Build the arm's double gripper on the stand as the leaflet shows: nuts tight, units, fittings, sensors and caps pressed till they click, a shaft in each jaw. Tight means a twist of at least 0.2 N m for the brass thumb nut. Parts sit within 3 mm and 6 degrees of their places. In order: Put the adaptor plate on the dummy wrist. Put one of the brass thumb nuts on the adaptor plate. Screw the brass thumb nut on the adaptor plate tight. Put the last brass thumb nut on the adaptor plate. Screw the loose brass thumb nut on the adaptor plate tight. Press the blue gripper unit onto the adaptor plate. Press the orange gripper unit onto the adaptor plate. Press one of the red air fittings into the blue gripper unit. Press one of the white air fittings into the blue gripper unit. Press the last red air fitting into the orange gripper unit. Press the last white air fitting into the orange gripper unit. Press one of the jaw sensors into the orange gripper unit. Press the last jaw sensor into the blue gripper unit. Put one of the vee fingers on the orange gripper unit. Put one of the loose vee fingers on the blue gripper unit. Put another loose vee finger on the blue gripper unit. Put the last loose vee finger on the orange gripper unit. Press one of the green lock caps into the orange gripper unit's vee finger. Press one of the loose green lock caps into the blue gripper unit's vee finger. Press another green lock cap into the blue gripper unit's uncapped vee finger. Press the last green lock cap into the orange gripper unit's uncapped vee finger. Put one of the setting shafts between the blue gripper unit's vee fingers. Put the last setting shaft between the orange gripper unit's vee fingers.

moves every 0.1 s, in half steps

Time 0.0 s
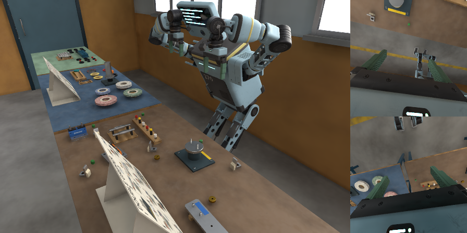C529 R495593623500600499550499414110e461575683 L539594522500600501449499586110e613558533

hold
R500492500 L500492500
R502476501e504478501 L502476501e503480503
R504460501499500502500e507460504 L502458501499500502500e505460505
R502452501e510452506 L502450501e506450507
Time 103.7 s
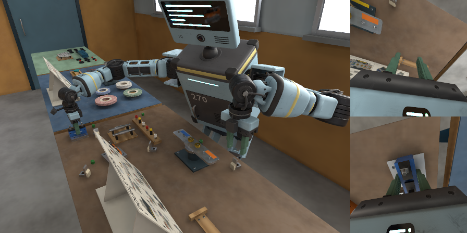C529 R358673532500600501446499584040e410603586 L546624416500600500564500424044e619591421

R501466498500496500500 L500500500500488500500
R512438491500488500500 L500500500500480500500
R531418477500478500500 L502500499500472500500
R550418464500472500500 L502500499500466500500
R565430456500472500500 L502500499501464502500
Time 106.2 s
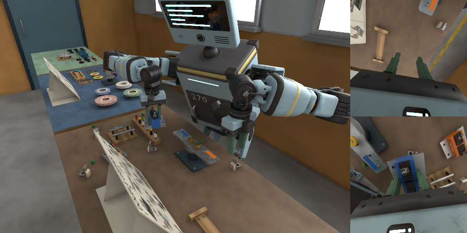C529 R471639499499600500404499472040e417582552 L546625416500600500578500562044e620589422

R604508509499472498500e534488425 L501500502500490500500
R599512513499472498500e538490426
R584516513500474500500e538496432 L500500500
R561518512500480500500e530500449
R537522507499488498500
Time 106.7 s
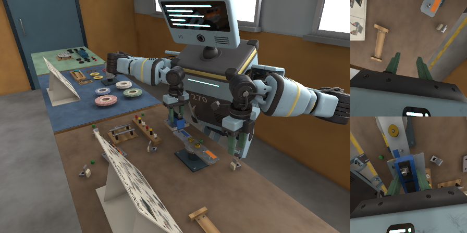C529 R496643502499600500414499450040e426581533 L546625416500600501576500566044e620590422

R515524502
R502520501
hold
hold
hold
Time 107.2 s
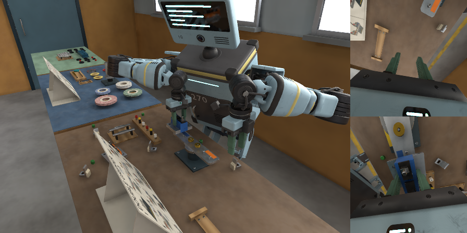C529 R497647503499600500415499448040e427583531 L546625416500600500576500565044e620590422

hold
R500498500
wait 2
R508498485
R517498471
R519504470
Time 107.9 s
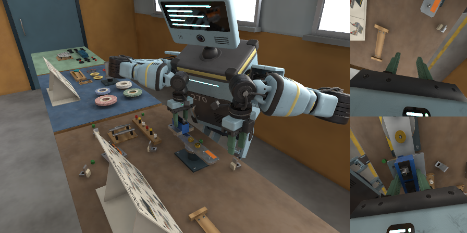C529 R500647499499600500414499448040e429583528 L546625416500600500576500565044e620590422

R513510480500502500500
R506512490
R501512498
R500516500
R500520500
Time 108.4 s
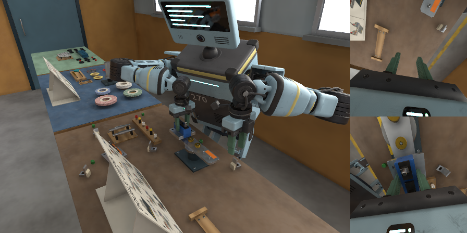C529 R501652497499600500414499449040e431586525 L546625416500600500576500565044e620590422

R500520500
R500516500
hold
hold
R500502500
R500494500
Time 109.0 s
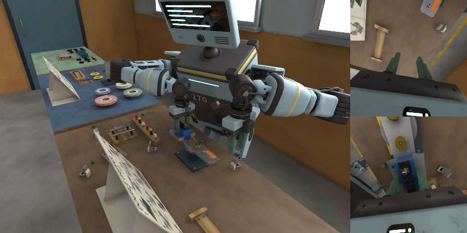C529 R501653497499600500414500449040e431587525 L546625416500600500576500565044e620590422

R500492500
hold
hold
hold
R500494500500500500520
hold
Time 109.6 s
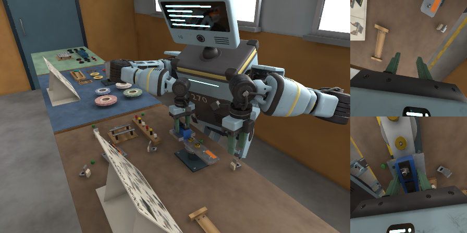C529 R501652497500600500414500449051e431587525 L546624416500600500576500565044e620590422

hold
hold
R500498500 L500500500
R500478500e505478503 L500500500500492500500
R500454500e504468507 L500500500501484502500
